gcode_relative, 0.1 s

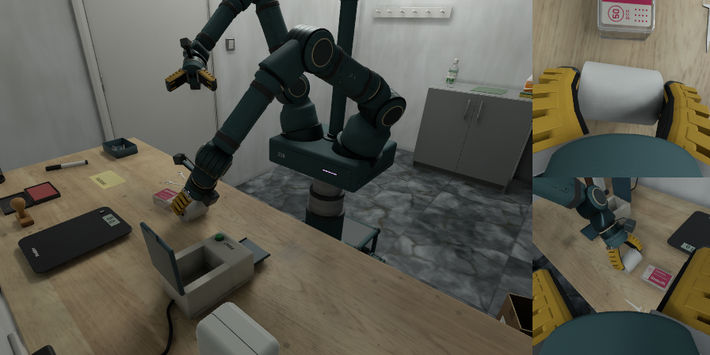R 479 -217 315, 63 68 -36, 73 -68 0, 87. L 618 -66 48, 2 -58 -82, -100 -4 0, 65. Camera 1019 594 511, -64 -61 -46, -69 73 0

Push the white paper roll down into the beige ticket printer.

T2 G91 G1 X1.1 Y2.8 Z11.5 A0.0 B0.0 C0.5 S55.2
